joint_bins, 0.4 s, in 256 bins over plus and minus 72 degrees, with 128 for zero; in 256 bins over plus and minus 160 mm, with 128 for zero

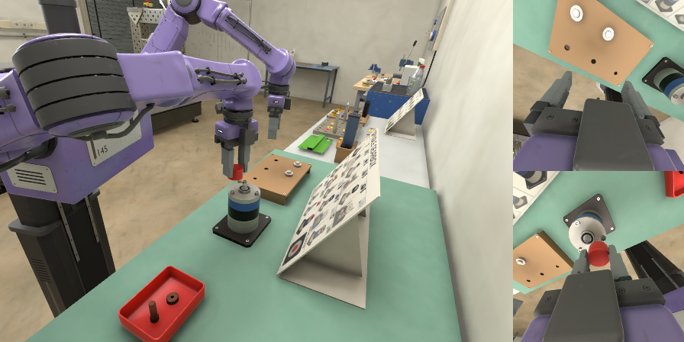R joints 116 17 78 98 84 100 -97, 428 17 184, -1 0 -100, -59 -81 1, 38. L joints 160 20 3 103 -4 -70 28, 491 310 198, 0 0 -100, 0 -100 0, 94. Torso joints 740. Base. Camera 562 -557 488, -12 88 -46, 98 17 7

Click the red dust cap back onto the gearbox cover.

124 125 126 123 127 126 136 0 128 128 128 128 128 128 128 255 128 128 128 128
